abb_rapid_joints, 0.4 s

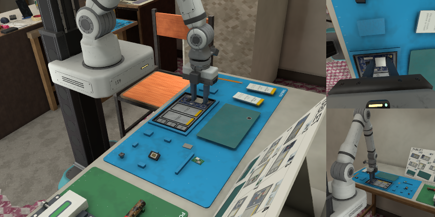R joints -8 32 128 -1 20 -83, 463 57 18, 0 -1 -100, 100 4 0, 34. Torso joints 470. Base. Camera 944 -749 568, -53 66 -53, 80 60 -6
MoveAbsJ [-8.3,32.1,127.7,-1.3,20.4,-83.0], vmax, fine, tool0;
g_MoveTo 34.5;
Set_torso [470.1];
Set_base [0.0,0.0,0.0];

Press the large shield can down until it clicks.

MoveAbsJ [-8.1,31.3,127.8,-0.5,20.9,-83.9], vmax, fine, tool0;
Set_base [-0.2,0.0,0.0];
